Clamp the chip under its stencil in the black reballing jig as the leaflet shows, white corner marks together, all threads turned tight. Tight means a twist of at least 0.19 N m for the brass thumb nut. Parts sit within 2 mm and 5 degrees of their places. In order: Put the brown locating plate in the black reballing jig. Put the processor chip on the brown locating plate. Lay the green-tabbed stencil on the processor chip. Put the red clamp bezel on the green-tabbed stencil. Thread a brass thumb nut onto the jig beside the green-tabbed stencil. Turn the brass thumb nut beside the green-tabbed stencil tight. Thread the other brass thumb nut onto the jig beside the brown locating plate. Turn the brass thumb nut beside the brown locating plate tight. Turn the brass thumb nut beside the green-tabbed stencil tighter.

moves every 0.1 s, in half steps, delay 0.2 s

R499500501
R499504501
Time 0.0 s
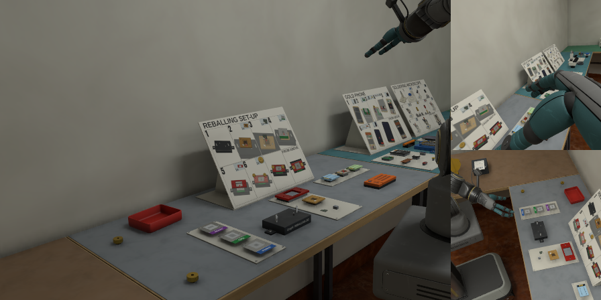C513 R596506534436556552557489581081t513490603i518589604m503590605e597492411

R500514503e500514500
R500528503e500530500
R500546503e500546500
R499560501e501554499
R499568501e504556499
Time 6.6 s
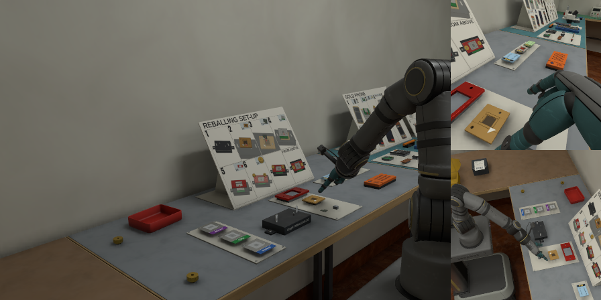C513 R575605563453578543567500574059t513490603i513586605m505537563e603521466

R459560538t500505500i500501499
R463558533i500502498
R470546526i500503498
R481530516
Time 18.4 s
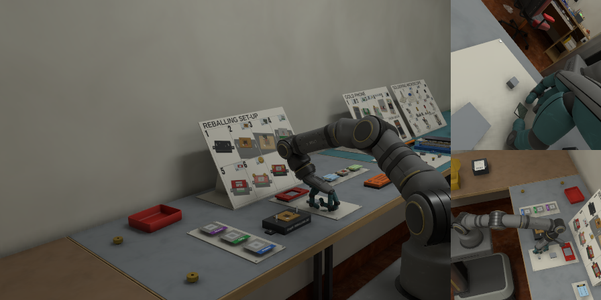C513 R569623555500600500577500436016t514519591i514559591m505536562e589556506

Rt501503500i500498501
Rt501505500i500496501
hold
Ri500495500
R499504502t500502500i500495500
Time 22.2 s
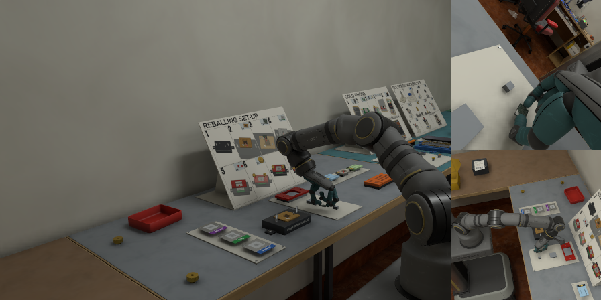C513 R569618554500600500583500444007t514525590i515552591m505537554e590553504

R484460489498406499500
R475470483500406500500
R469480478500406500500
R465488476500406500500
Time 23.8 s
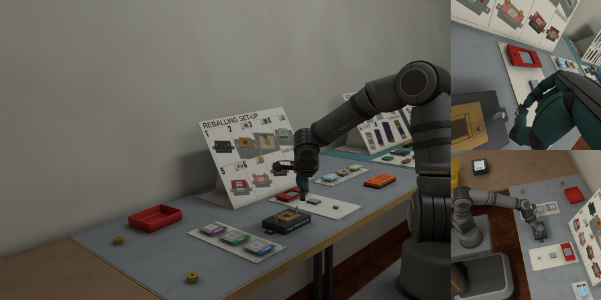C513 R550608541501600500512500599007t514525590i515551591m505537554e601523469

R461502476500406500500e551506521
R459510474499410502500e570520553
R457520475501418503500
R465536481501442503500
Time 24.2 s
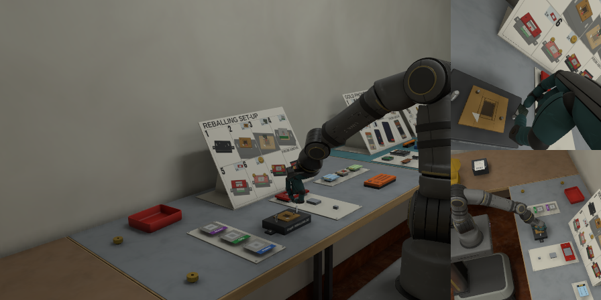C513 R544608537501600500461501592007t514525590i515551591m505537554e604521466

R479546488501466503500
R492540494
hold
hold
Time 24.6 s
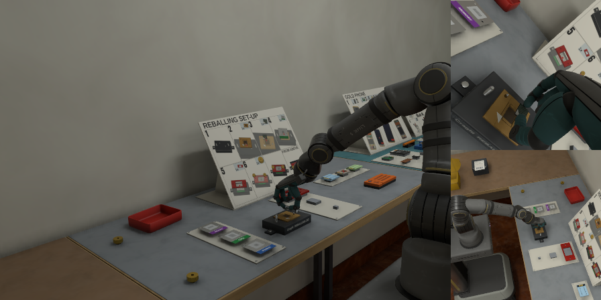C513 R539613534500600501430500572007t514525590i515551591m505537554e612526475

hold
hold
hold
hold
R499500502
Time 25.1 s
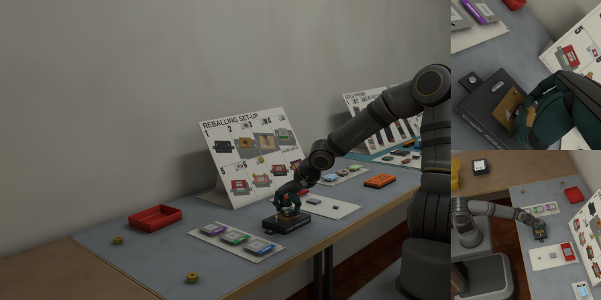C513 R538616533500600500429500570007t514525590i515551591m505537554e611526477

hold
hold
R499500502
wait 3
R502502501
R502504501
hold
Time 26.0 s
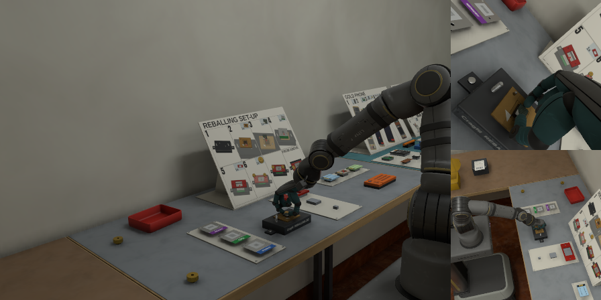C513 R538616533500600500429500571007t514525590i515551591m505537554e611526477

R500506500
hold
hold
hold
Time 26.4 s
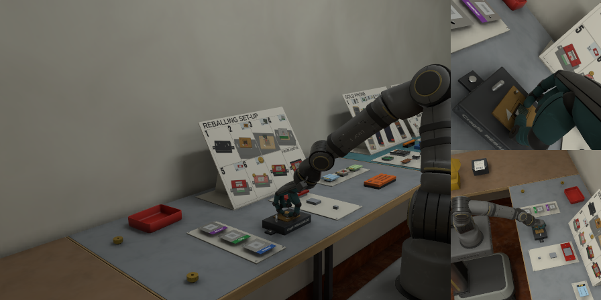C513 R538617533500600500429500571007t514525590i515551591m505537554e611526477

hold
Rt500502499i500498499
Rt500501500i500499500
Rt500499500i500501500
Rt500498500i500502500
Rt500497500i500503500
hold
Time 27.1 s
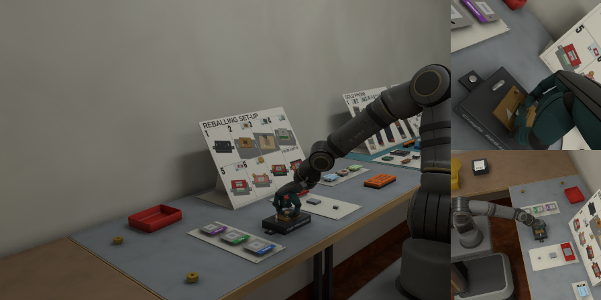C513 R538617533500600500429500571007t514525590i515551591m505537554e611526477

R500490500
R498472499i499502501
R495454497m500500501
R491442492t500501500m500500504
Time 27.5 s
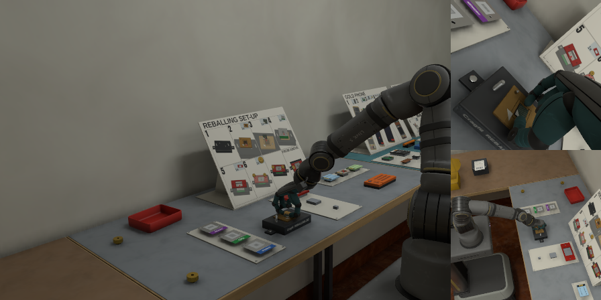C513 R538617533500600500429500570010t514522590i515554591m505537554e611526477

R491450492m500500505e526502491
R495466494m500500505e518502495
R497484498m500500504e511504502
Re503502502
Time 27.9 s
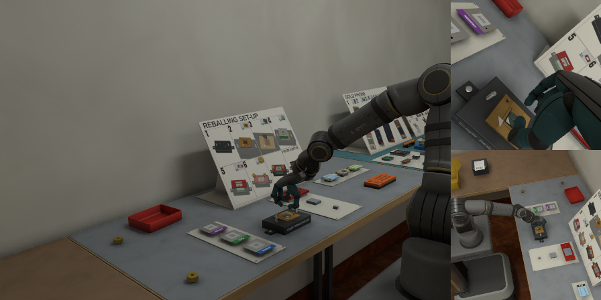C513 R537609532500600500429500571011t514523590i514555592m505536558e615526475

Rm500500502
hold
R500502500t500502500i500497500
R504510505t501505500i501495500
R510520510
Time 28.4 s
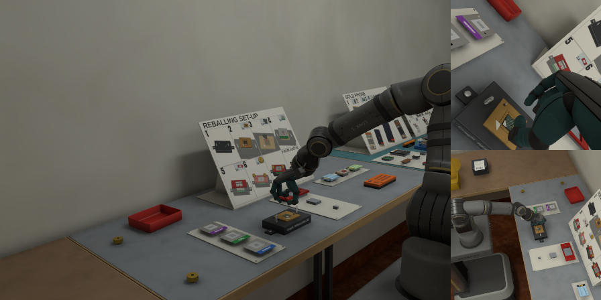C513 R537607532500600500429500571010t514523590i514555592m505536562e616526475

R513526514t500503500
R517530514t500502500
R515530513i500499500
R515530513t500499499i500498499
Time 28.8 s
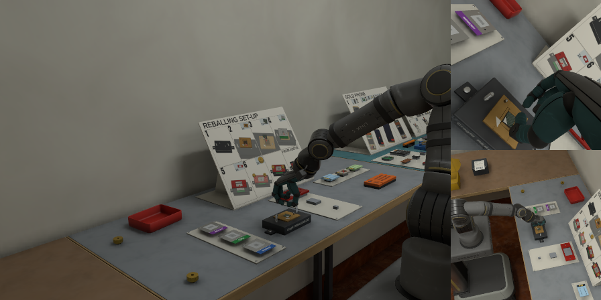C513 R538609533500600500429500571004t515528590i515551592m505536562e616527476

R514530512t499500500i500499500
R510528510t500501499i500498499
R505522506t500503499i500497499m500500498
R501512503t500501500i500501500m500501500
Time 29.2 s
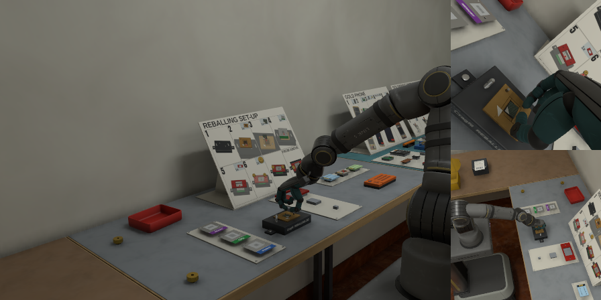C513 R541614535500600500429500570002t515528590i515549591m505536562e616528478

R498504499t500500501m500500501
R497502498m500500501
hold
R497502498t500499501
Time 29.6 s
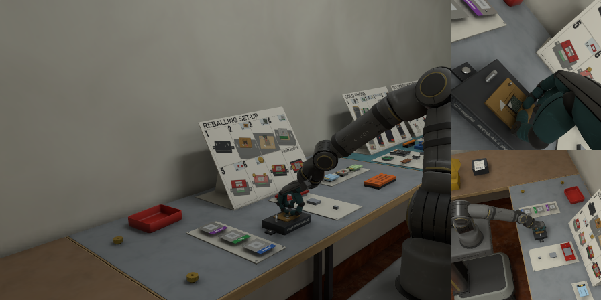C513 R541617535500600500429500571001t515530590i516549591m505536562e615528479

Ri499501501
R498500499
R498496499
R498490499i499501501
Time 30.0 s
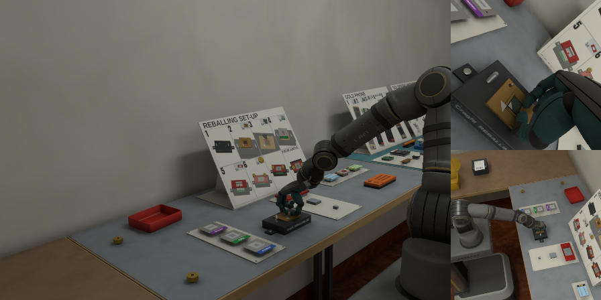C513 R541617535500600500429500571001t514529590i515550591m505536562e614528479

R493478495i499501501
R488466489i500500501
R483454483i500499500
R481448482
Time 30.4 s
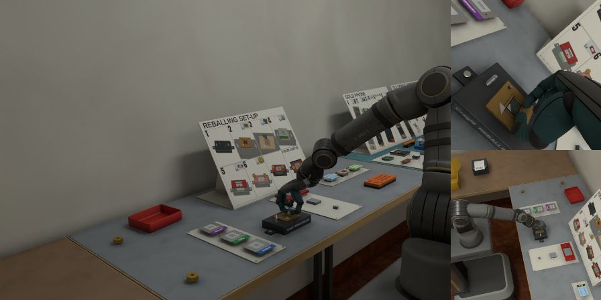C513 R540615534500600500429500571002t515529591i515551592m505536562e615528478

R487460486e502492482
R493476493e501494488
hold
hold
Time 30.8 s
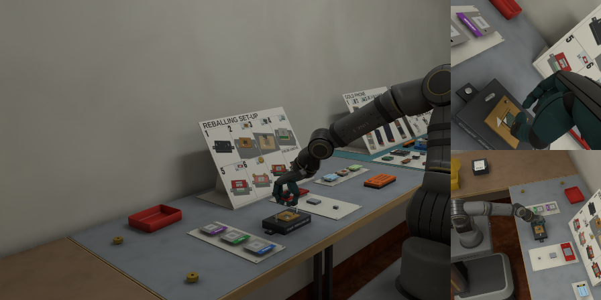C513 R538608532500600500429500571002t515528591i515550592m505536562e616526475

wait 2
Rt500498503i499503503
Rt500490510i497516512
Rt500476514i496530513
Rt497469510i497531507
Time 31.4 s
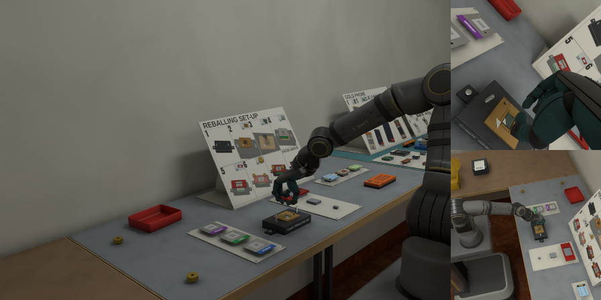C513 R538607532500600500429500571003t515528592i515550593m505536562e616526475

Rt500474503i501523499
Rt499483498i502511498
hold
Rt499495499
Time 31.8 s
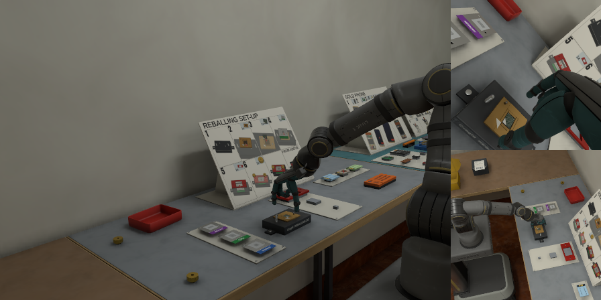C513 R538607532500600500429500571053t514496605i512586604m505536562e616526475

hold
hold
R483500486493524507500t500509501i500491501
R469500471487550515500t500509502i500491502
R455500457483572525500t500505501i500495501
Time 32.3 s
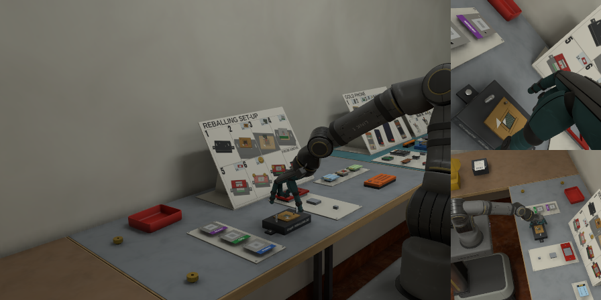C513 R538607532500600500429500571060t513490603i513588604m505536562e616526474

R452500453484580530500t500502500i500497500
R452500450486584534500t500505501i500494501m500500499
R453500448489584536500t500501500i500499500m499500500
R453498448494586537500i500502500
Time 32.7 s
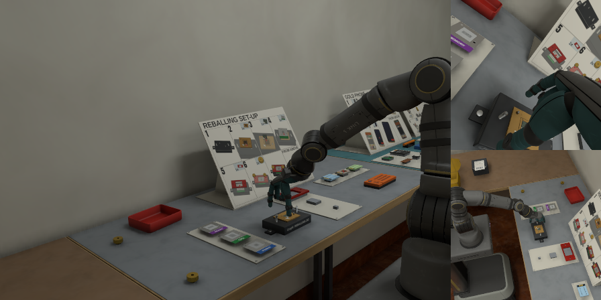C513 R532608526488599494454500589049t513497605i513580605m505536562e604521465

R453500448498586538500t500499499m500500501
R450498449504586539500
R449498448510586538500
R448498445513586538500
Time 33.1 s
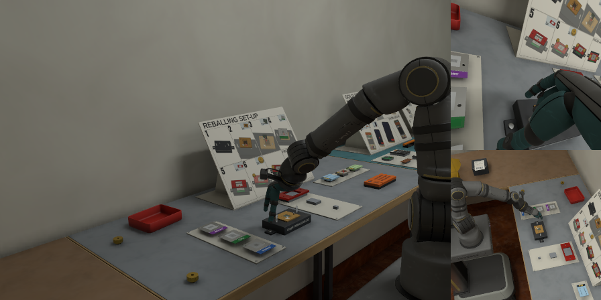C513 R524608518468595500498500600047t513499605i513580606m505536562e596520457

R448500445517584536500
R448502445517580531500
R453504448518572527500
R466504462515552517500
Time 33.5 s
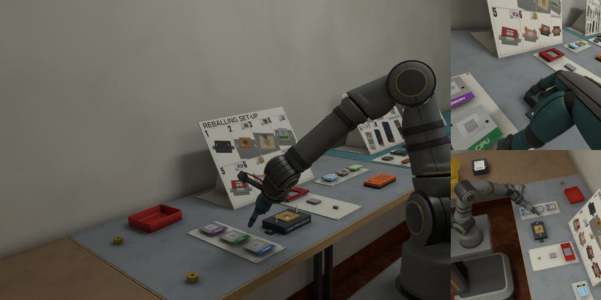C513 R515607510455586523544499590047t513499604i513580606m505536563e591523469

hold
hold
hold
hold
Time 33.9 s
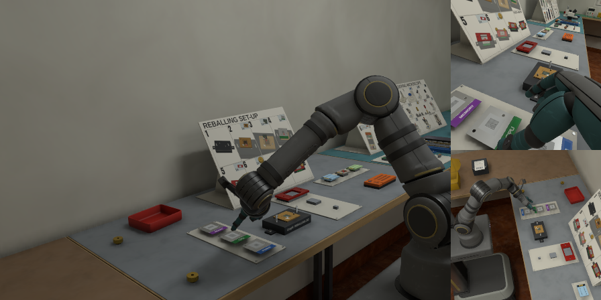C513 R509608504456578544570499571047t513499604i513580606m505536563e577531476

hold
R485524511
R470550523500502500500
R460568530
R463566533
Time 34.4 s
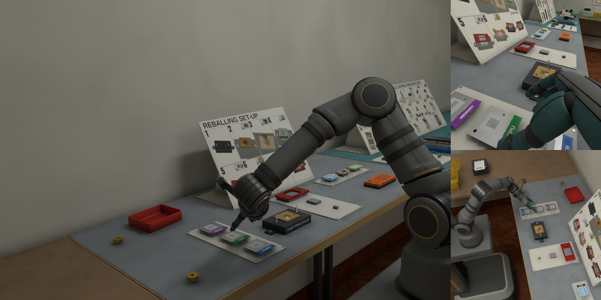C513 R508608504457578546571499570047t513499604i513580606m505536563e576532477

R476544525
hold
hold
hold
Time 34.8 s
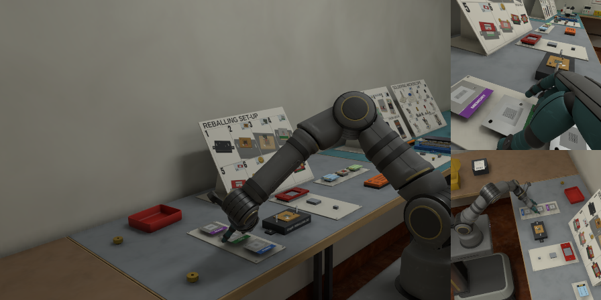C513 R502618508457578546572498569047t513499604i513580606m505536563e568540482

R500500500
hold
Rt500506500i500496500
hold
R500498500t500506500i500496500
Rt500504500i500496500
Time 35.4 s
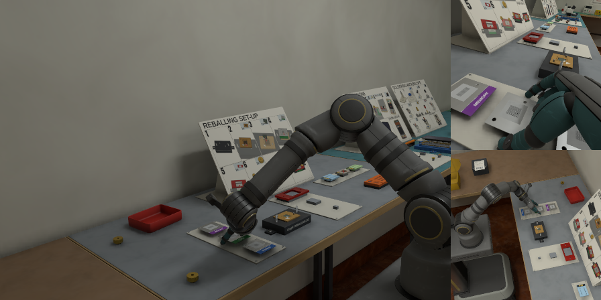C513 R502619509457578546572499570044t513501604i513578606m505536563e567540482

Ri500496500
Rt500501500i500501500
Rt500502500i499500500m500500499
Ri500499500m500500498
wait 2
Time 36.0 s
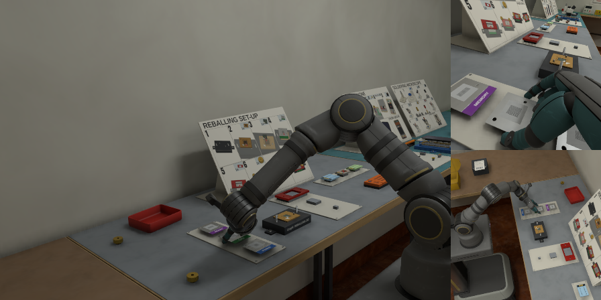C513 R502619509457578546572499570037t513506604i512575606m505536562e567540482

Rm500500499
Rt500502500
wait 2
R502478501
R505454503
R524432514t500501500e547460489
R552426531
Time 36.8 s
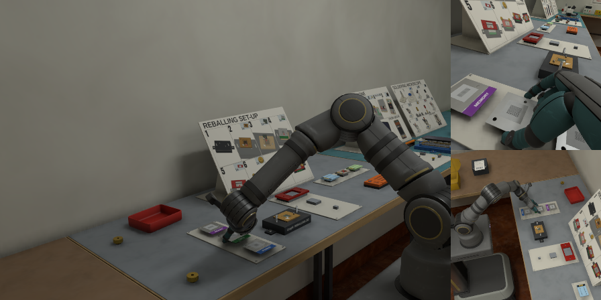C513 R502616509457578546572499570037t513506604i513575605m505536560e569539481

R587444550
R614468567
R634488578
R641498580
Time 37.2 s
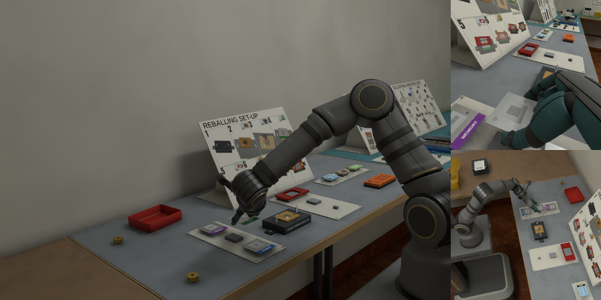C513 R510607514457578546572499570037t513506604i513575605m505536560e577533479

R635504576
R622510567t501501500
R585524549
R551536528
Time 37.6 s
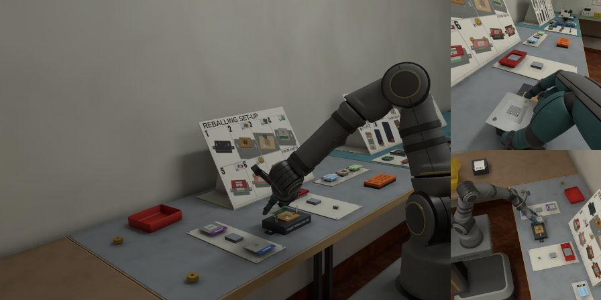C513 R534607527456577546572499570037t513506604i513575605m505536560e593522467

R523532513
hold
Rt500501500i500499500
hold
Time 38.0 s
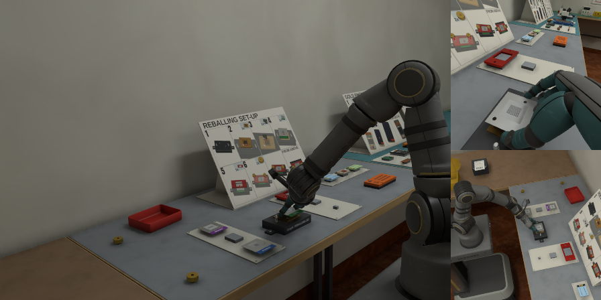C513 R540612531457578546572499570037t513506604i513575605m505536560e594522467

hold
R497504501498498499500
R498508499
R498512499497498498500
R500512500
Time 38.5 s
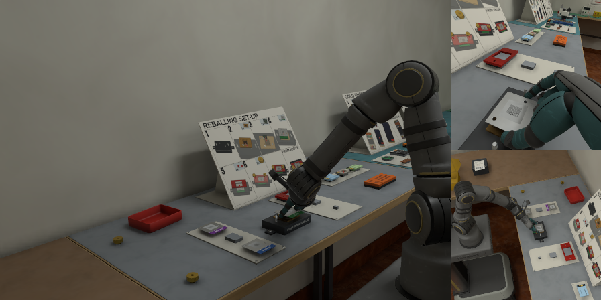C513 R540612531457578546571499570037t513506604i513575605m505536560e594522468

R499510502
hold
hold
Rt499501500
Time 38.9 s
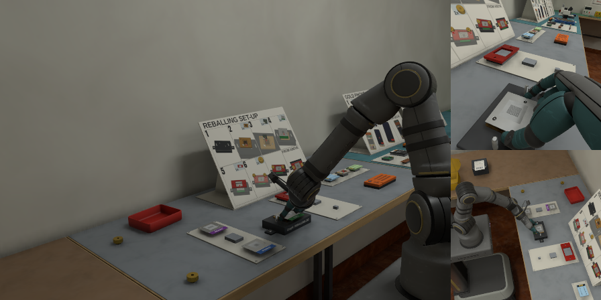C513 R540614530457579544571499570037t513506604i513575605m505536560e594523470

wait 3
Rt499500500i500500501
Rt500499500i500501500
Rt500498500i500502500
Rt500497500i500503500
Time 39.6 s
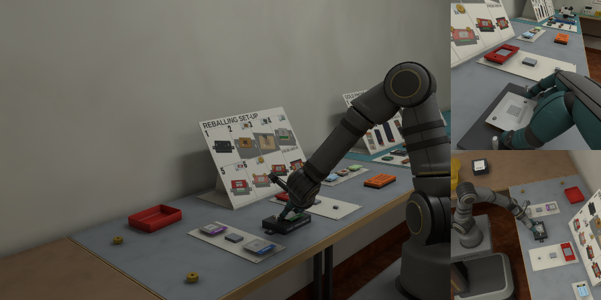C513 R540614530457579544571499570037t514506604i513575606m505536560e594523470

Rt500496500i500503500
Rt499495500i500501500
hold
R500490500t499496500
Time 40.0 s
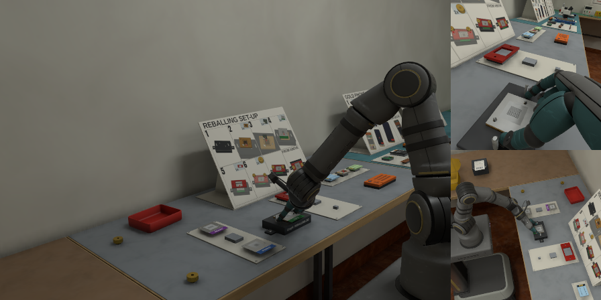C513 R540614531457579544571499570042t514503604i513579606m505536560e594523470

R501472498t499496500
R502456497t499496500
R506444495
R506452495t501499500
R505468496m500500501
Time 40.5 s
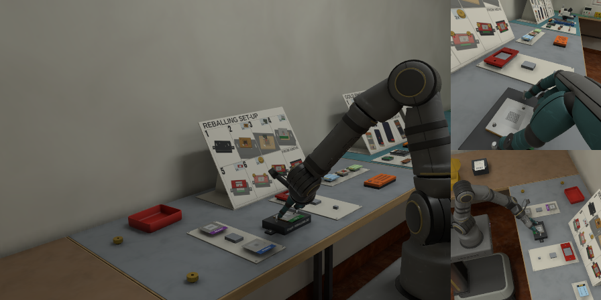C513 R540610530457579544571499570045t513500605i513578606m505536560e594522466

hold
Rt500501500m500500502
hold
hold
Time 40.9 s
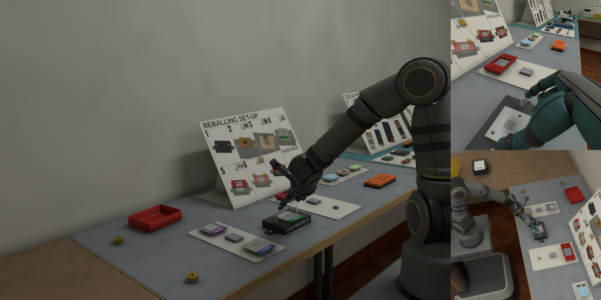C513 R541605529457579544571499570045t513500605i513578606m505536562e595520457

Rt499500500i500501500m500500501
Rt499497500i501504500m499501510
Rt500493500i503507499m499508527
Rt500491499i505509499m498532539
Rt500492499m499550532
Rm499539517
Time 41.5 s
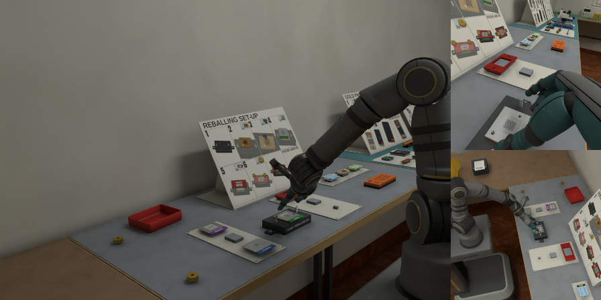C513 R541605529457579544571499570054t513495605i514584605m504539581e595520457

Rm500523502
Rm500511499
hold
R498498503502498501500
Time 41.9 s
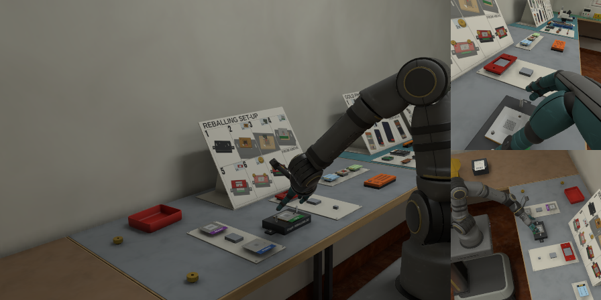C513 R541605529457579544571499570081t513490603i518589604m503586606e595520457

R481492514501492506500
R452478535503478509500
R416460561506462516500
R388438588511444520500
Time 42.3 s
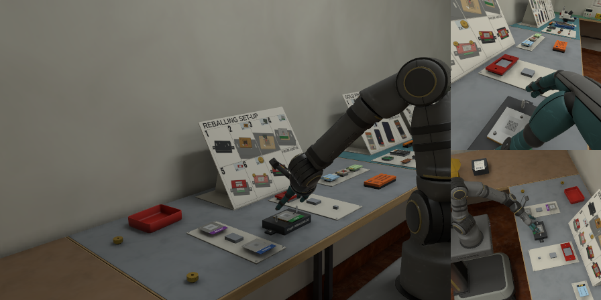C513 R538604531454578543568500573081t512489603i518589604m503589605e595520458

R372418611516426519500
R377406629525414513500
R399408639534404499500e505532588
R437426644540400484500e504540593
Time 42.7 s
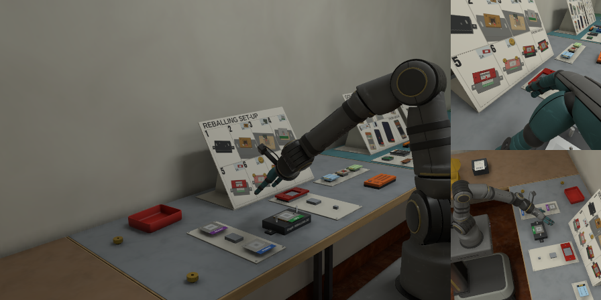C513 R522595543437571532545500589081t513489603i518589604m503590605e596521465

R483458641542400463500
R532500634541406444500e503554594
R579542622538414427500e507560592
R618576611529424416500e509564586
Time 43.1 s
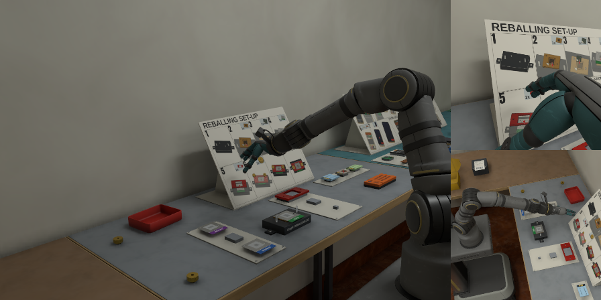C513 R512584567435576508486477596081t513489603i518589604m503590605e595529482

R647594594520436412500e506562572
R653592574510450415500e501556559
R642578554503464425500e499544543
R613556537501476442500
